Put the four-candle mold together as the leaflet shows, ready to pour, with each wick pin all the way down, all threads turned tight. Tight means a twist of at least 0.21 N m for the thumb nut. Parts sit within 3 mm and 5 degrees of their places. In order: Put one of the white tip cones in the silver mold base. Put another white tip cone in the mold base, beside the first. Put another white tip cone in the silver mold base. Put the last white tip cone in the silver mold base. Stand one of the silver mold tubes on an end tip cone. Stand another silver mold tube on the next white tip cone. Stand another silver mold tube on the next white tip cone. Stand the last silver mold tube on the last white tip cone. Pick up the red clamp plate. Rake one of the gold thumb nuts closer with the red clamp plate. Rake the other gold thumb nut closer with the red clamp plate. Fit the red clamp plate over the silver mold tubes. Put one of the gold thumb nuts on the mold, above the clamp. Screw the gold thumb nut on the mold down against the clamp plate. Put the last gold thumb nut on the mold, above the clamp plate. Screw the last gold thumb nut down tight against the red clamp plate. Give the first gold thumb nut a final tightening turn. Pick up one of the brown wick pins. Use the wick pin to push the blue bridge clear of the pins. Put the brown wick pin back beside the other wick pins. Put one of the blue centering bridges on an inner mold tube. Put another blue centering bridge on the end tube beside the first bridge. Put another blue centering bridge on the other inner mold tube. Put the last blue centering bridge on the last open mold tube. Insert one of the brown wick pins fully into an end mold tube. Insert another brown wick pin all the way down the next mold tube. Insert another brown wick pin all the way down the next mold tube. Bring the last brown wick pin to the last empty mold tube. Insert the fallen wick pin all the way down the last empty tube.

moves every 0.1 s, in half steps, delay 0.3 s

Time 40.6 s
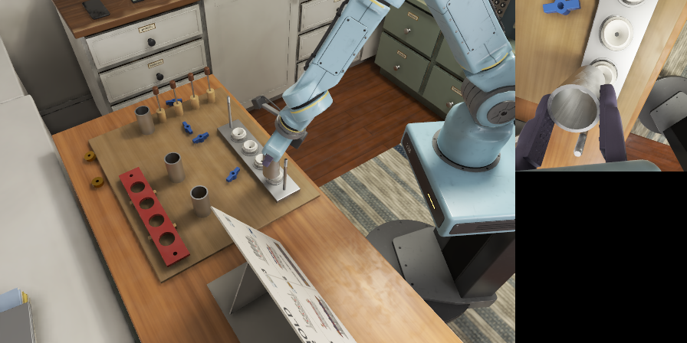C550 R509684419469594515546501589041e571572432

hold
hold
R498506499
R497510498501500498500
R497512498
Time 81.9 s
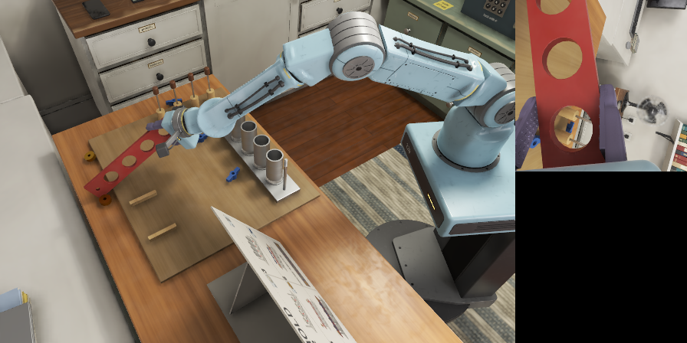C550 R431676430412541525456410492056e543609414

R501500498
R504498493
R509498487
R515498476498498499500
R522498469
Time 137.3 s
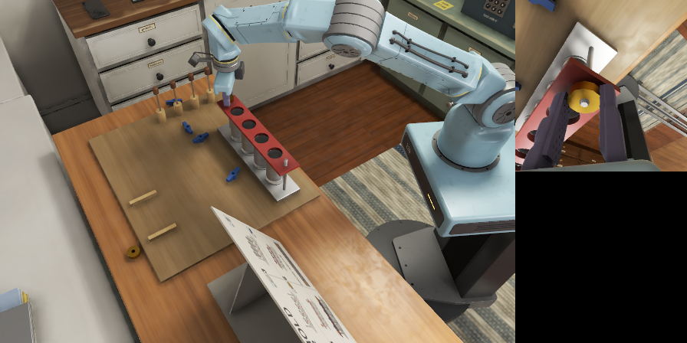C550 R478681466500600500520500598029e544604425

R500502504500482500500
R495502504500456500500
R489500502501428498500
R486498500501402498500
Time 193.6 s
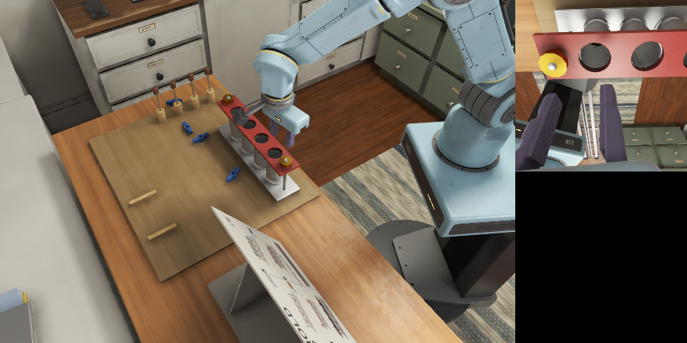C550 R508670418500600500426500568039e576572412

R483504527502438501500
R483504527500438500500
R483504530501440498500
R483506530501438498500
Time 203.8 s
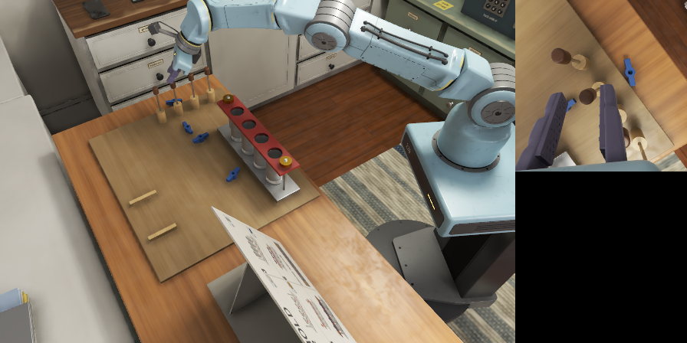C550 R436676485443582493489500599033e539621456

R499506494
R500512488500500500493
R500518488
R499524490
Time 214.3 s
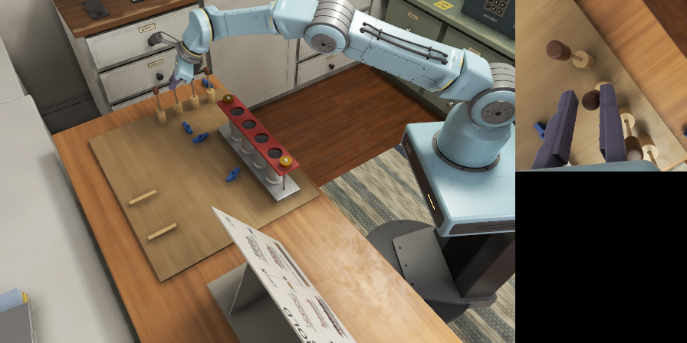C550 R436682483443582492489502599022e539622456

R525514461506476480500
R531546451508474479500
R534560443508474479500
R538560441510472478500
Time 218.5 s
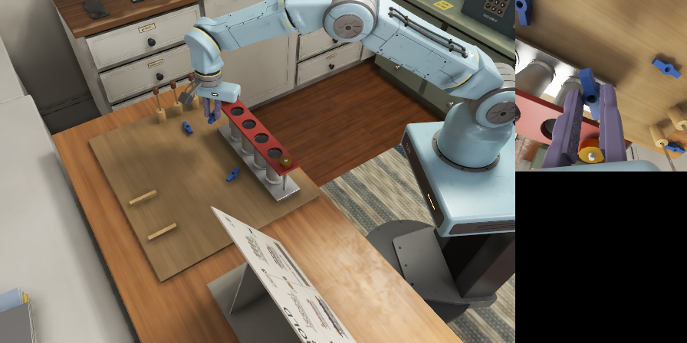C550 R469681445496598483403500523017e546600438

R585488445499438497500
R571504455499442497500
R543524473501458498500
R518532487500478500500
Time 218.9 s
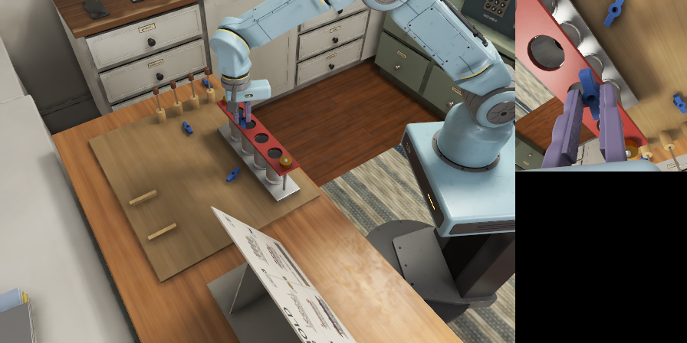C550 R489674433503599484403499476017e559584435

R504524498500490500500
hold
hold
hold
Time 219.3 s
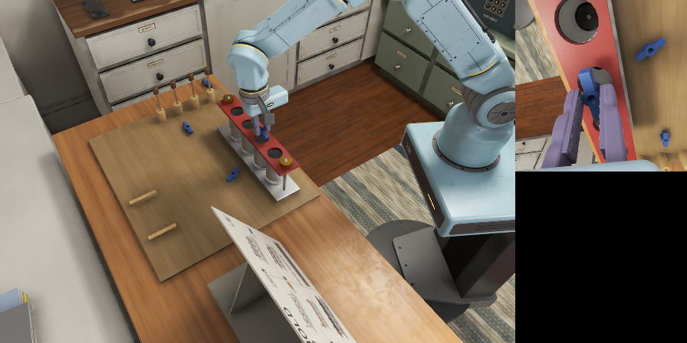C550 R499678426509599485415500447017e562580434

R497502501498504496500
R497504501495506492500
R497508501
R500510500499500497500
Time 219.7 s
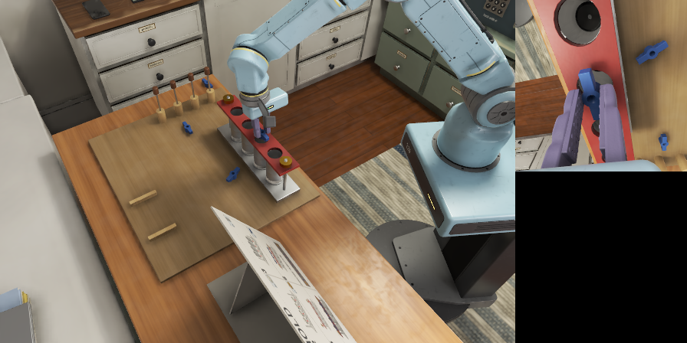C550 R499679426509599486416500446017e562581434

R499510497
R498512499500500500510
R500508500500500500508
R500502500
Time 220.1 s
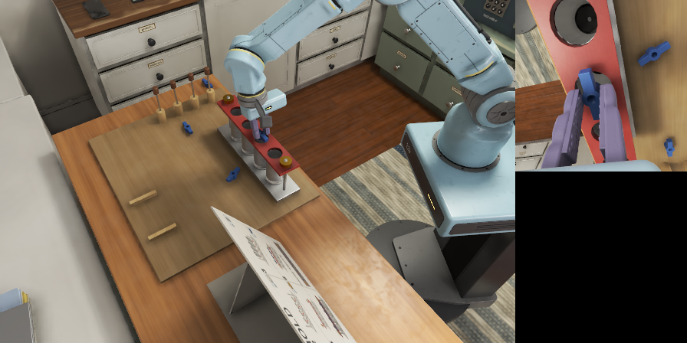C550 R499680426512598484415502448017e560583435

hold
hold
hold
R498496499
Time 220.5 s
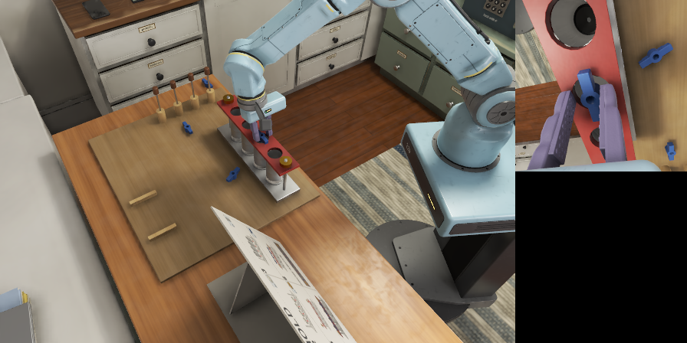C550 R499682426513598484415502448025e559584435

R498490499500502500500
R498474499500506500500
R500456500502512501500
R498436499503528502500
R494426498505542503503
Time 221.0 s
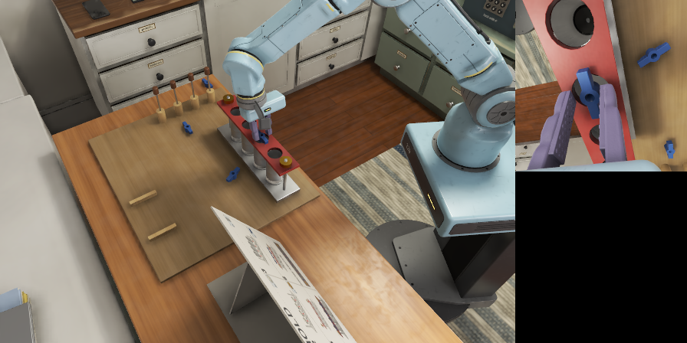C550 R498680426513598483414502449025e559583434

R487442499508552503500
R477474495509554501500
R466514490509554501500
R461550487509554501500
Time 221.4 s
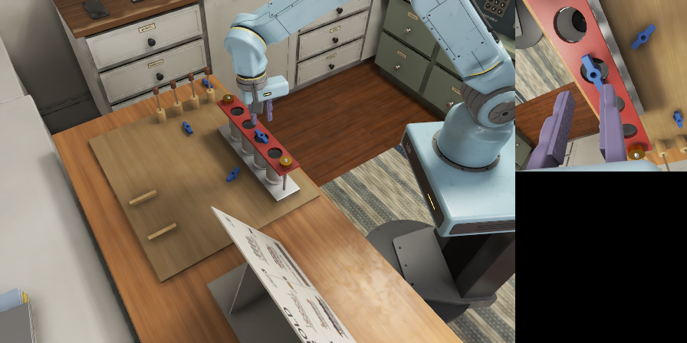C550 R497666426507599484404502471028e565577432

R453572484509554501500
R452582486509550501500
R455588488507550500500
R463590488508550498500
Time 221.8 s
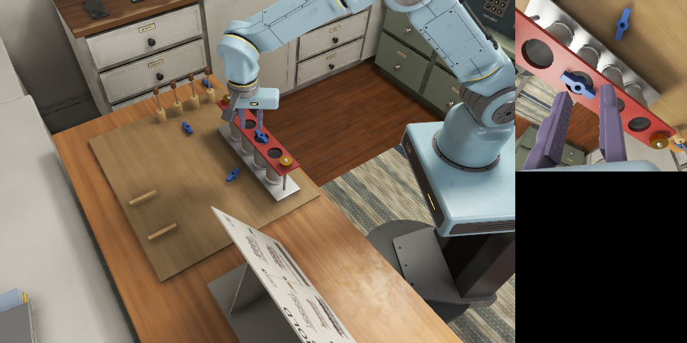C550 R491670424501599489400502508028e563580425

R474594493508548498500
R486588496507542500500
R494566501504530500500
R499542502503516499500
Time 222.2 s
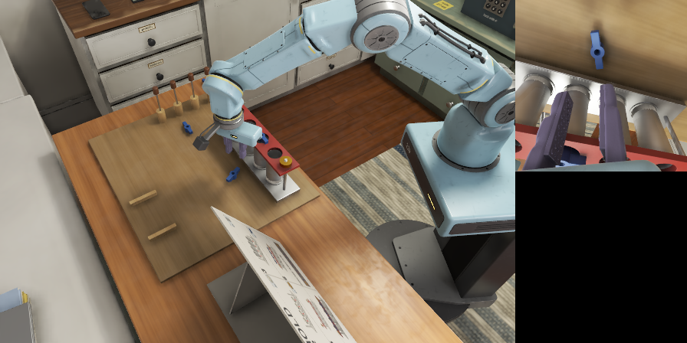C550 R481691421500600497413501549028e551595416

R500520500
R501506498500502500500
hold
hold
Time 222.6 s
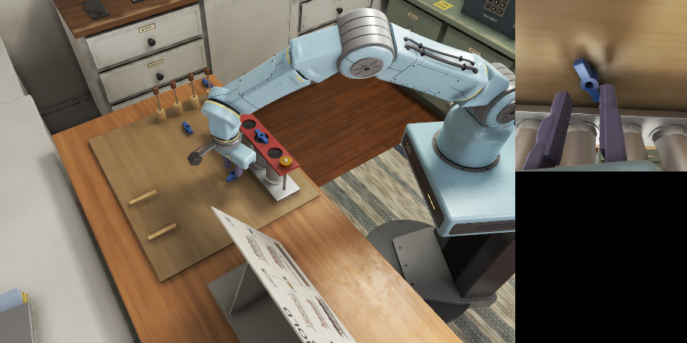C550 R480704421500600500424500565028e546605411

R500510500
R500518500500498500500
R500520500
R501516498
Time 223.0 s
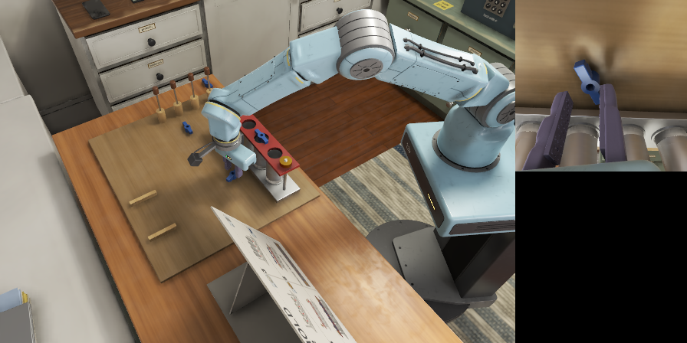C550 R480704420500600500425500566028e546605410

R503510499
hold
R500500500
R500500500500500500482
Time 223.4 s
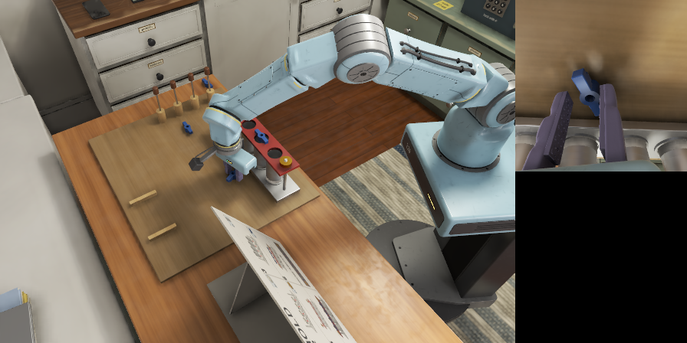C550 R480708420500600500424500565028e545607410

hold
hold
hold
hold
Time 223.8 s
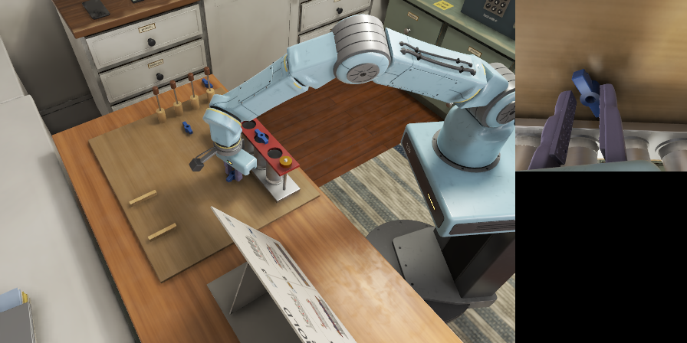C550 R480708420500600500424500565019e545608410

hold
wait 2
R500484500
R500464500
R503434499500496500500
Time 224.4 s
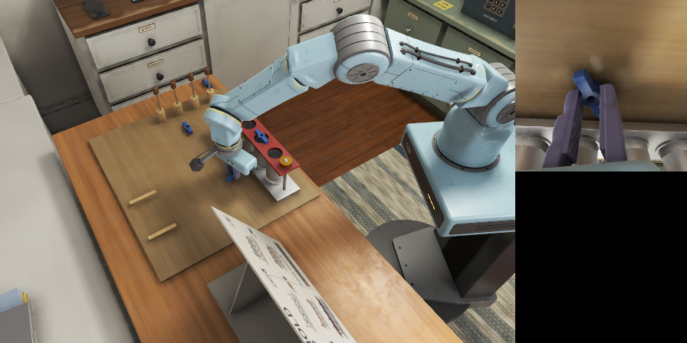C550 R480708420500600500424500565017e545608410

R507414497498490499500
R522410495498476499500
R536418492500458500500e546430517
R544434490501446498500
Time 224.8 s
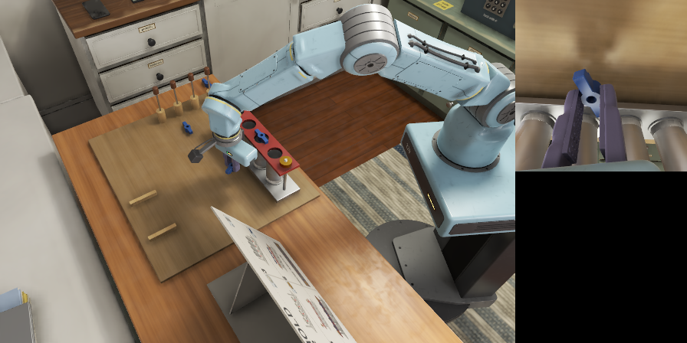C550 R480700420500600500423500564017e547603410

R547454490501442498500
R548468488501442498500
R548470488500440500500
R548472488500440500500
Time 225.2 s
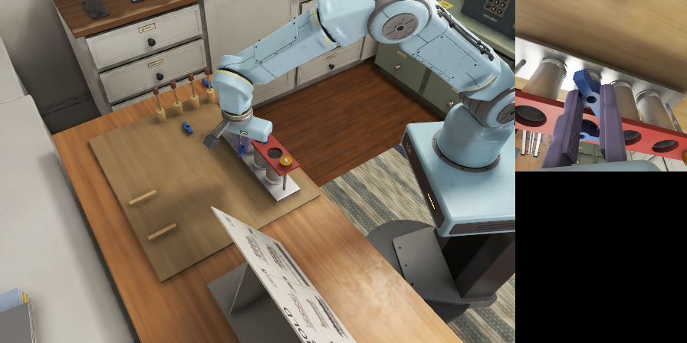C550 R487682419500600500408500539017e557588414

R550476489501440498500
R548490488501442498500
R543506489500446500500
R525522495500468500500
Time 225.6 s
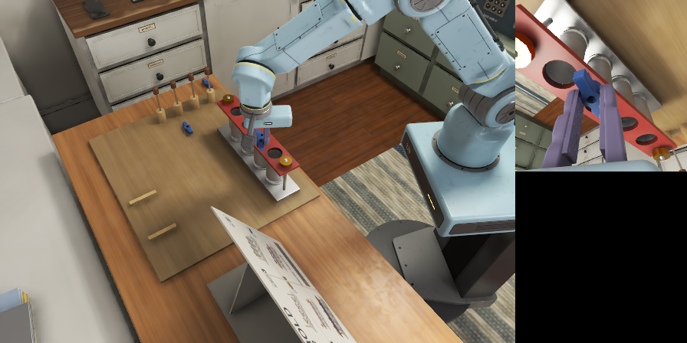C550 R499675416500600500401500489017e566578417

R508528498500488500500
R501522498
hold
hold
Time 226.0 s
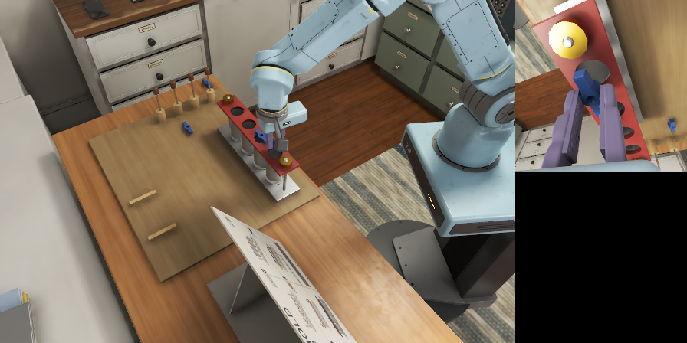C550 R507677414500600500409500459017e571574420

hold
R499506502498502499500
R499510502
R499512502
R500512500
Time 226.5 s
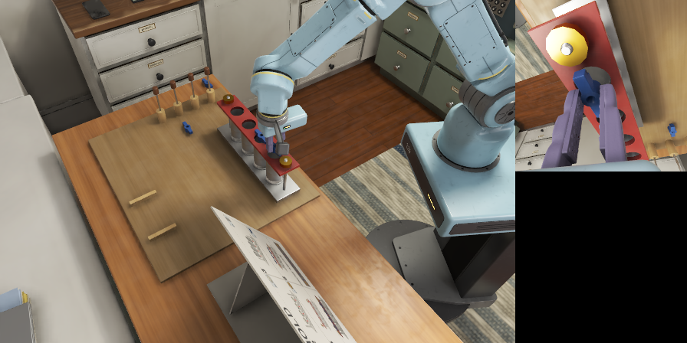C550 R507679414500600500409500458017e569575419

R500512500
R500510500500500500510
R500506500500500500508
hold
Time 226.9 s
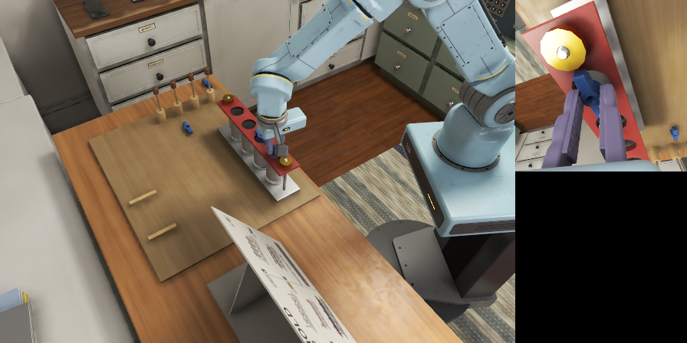C550 R506681415501600499409500458017e568576420

hold
hold
hold
R498496499
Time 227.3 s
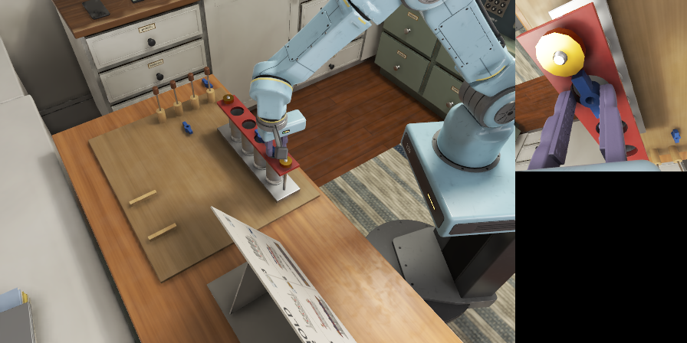C550 R506683415501600499409500459025e567577419

R497490498
R498474499500492500500
R500458500498480499500
R498452503495464497500
R491456506493450496504
R483474515494442494500
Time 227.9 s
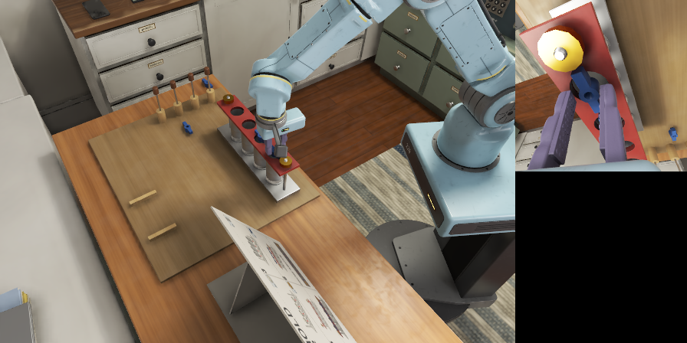C550 R506681414501600499409500458025e568576420

R476492523495442492500
R466510531496442491500
R463518536496442491500
R462520537496442491500
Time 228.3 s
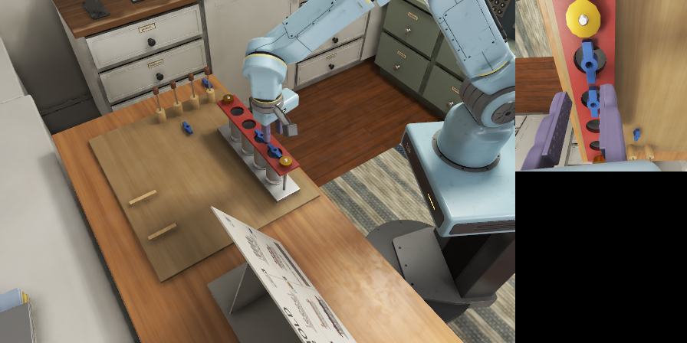C550 R504671416505600496430500428029e570574426

R463518536496442491500
R461520535498442492500
R462520537498442492500
R462520537498442492500
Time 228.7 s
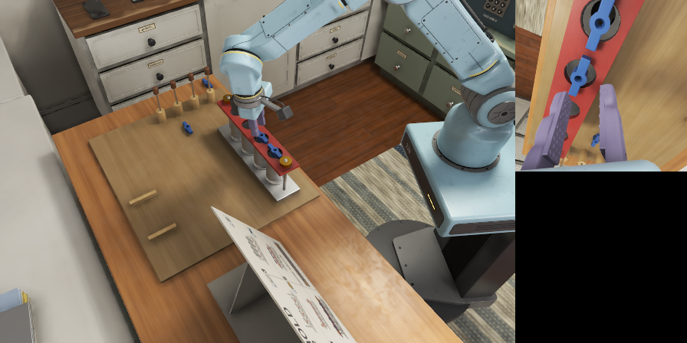C550 R496674423514599497468502405029e560582433

R461520539503442492500
R459520538505442492500
R459518538505442492500
R461520539504442493500
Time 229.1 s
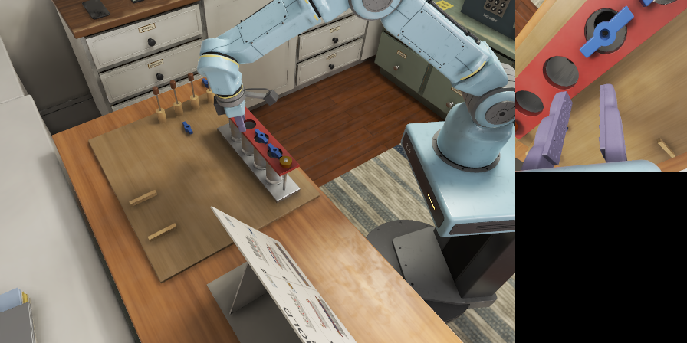C550 R489677430520598502506501400029e551592437

R461520539504442493500
R458520540505440492500
R458518540507442493500
R459518538508442495500
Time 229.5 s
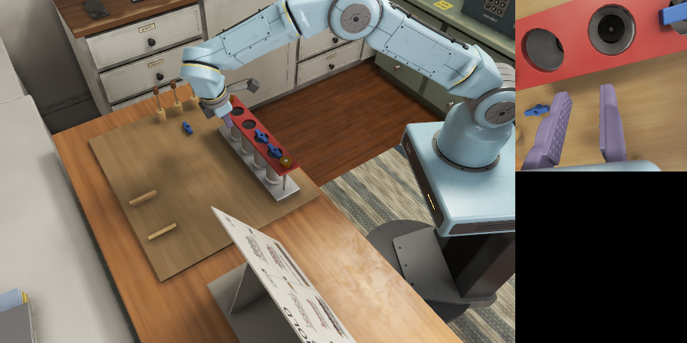C550 R479682440522596516554501416029e544604438

R456518539508442495500
R456520539508442498500
R456520539510442499500
R456518539510442499500
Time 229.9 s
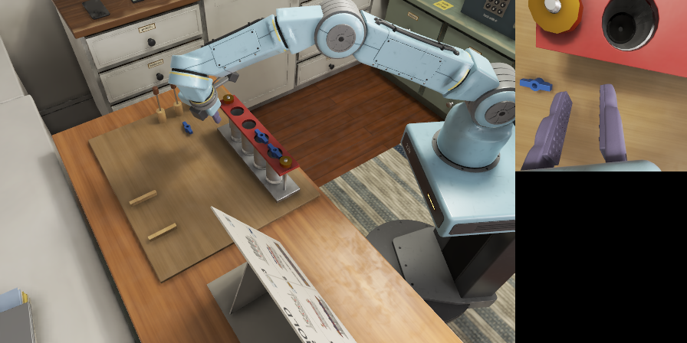C550 R470686448518594529585501447029e539614438

R453518536509440501500
R453520536509440501500
R457522534509442501500
R461532527509442501500
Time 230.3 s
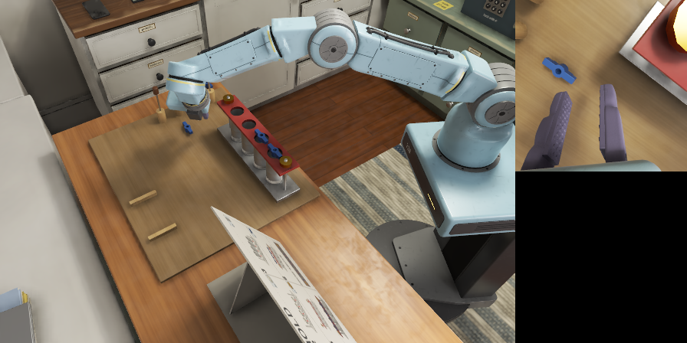C550 R460691457504591540599501489029e537620440

R471540519508444503500e502504534
R482540510505456503500e503500528
R493534503503472502500e503498514
R499520497e502498504
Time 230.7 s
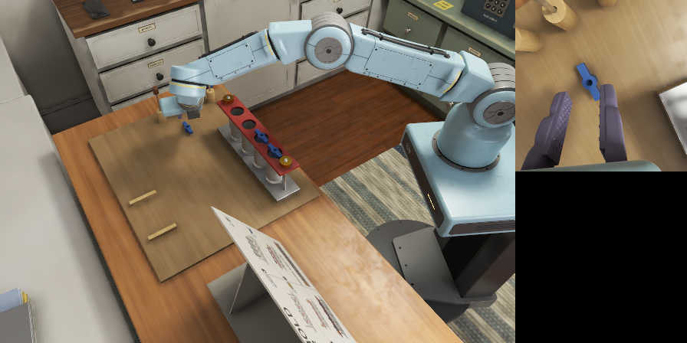C550 R451696464485588544594500533029e536624444

R498506499499496502500e502498501
Re501498503
R501500498
hold
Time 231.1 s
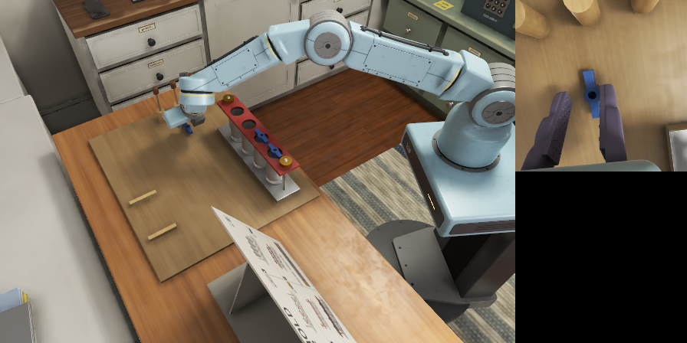C550 R448703465474587542584499554029e536624448

R500502500
R500508500502500501500
R500518500502502501500
R499522497
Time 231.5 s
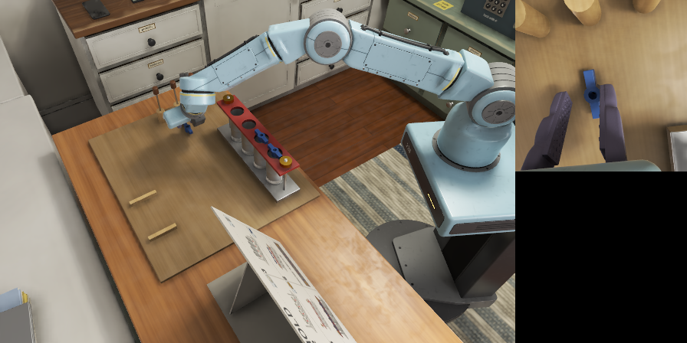C550 R448703465473587541584500554029e536624448

R498518499
R498512499
hold
R500500500
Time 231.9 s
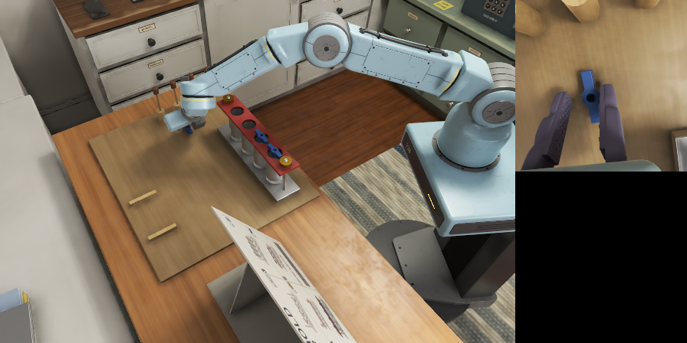C550 R448706465473586542584500554029e536626447

R500498500500500500481
hold
R500500500
hold
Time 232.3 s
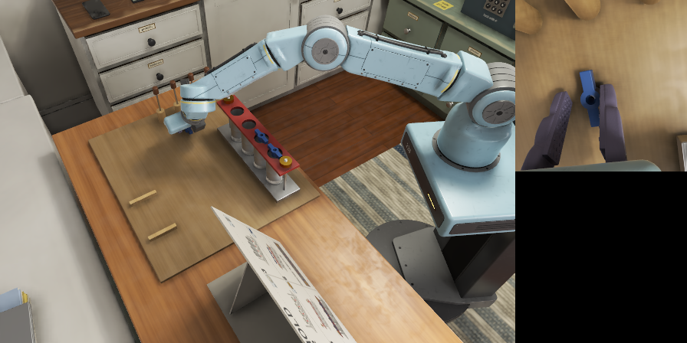C550 R448708465473586542584500554029e535627447

hold
hold
hold
hold
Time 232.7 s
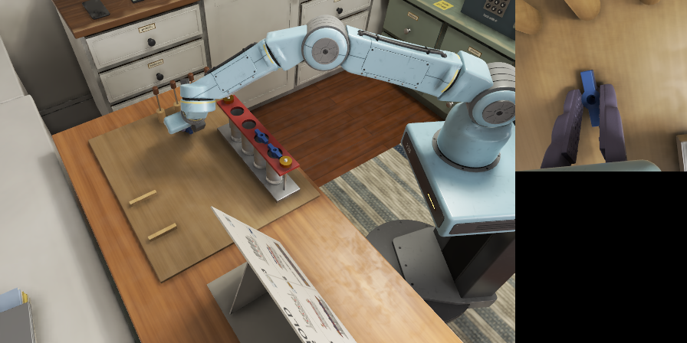C550 R448708465473586542584500554017e535627447

R500486500
R500466500
R507438497
R517420492
R538420482
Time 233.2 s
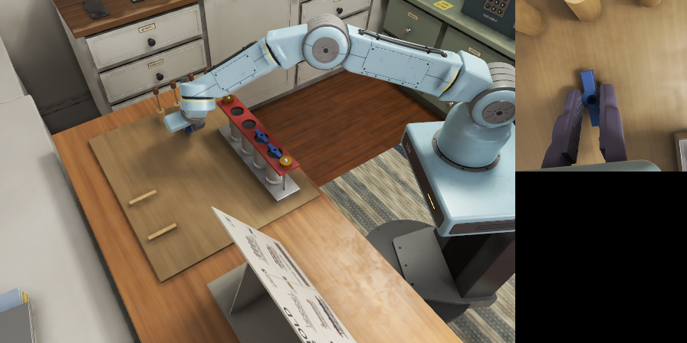C550 R448707465473586542584500554017e535626447

R560434469
R577446461e551402490
R585456457
R587462456499500497500
